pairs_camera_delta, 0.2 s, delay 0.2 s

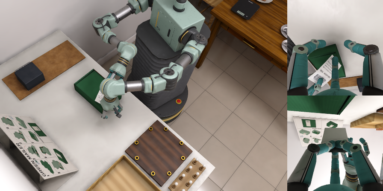R -193 -38 1522, -48 88 -7, 70 34 -63, 0, tips 0 -6 146, 5 3 145, -7 4 146. L -177 85 1455, -12 50 86, -48 73 -49, 50, tips 0 32 147, 28 -16 146, -29 -17 147. Base. Camera 1489, 11 -49 -86

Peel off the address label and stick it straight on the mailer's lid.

R: position x=+0 y=+0 z=+0 rotation rx=+0.0 ry=+0.0 rz=+0.1 grip=+1 thumb thumb_x=+0 thumb_y=+11 thumb_z=-6 index index_x=-13 index_y=-7 index_z=-9 middle middle_x=+14 middle_y=-8 middle_z=-9 | L: position x=+0 y=+0 z=+0 rotation rx=+0.0 ry=-0.1 rz=+0.0 thumb thumb_x=+0 thumb_y=+0 thumb_z=+0 index index_x=+0 index_y=+0 index_z=+1 middle middle_x=+0 middle_y=+0 middle_z=+0 | base forward=-18 left=+28 turn_left=-8.9
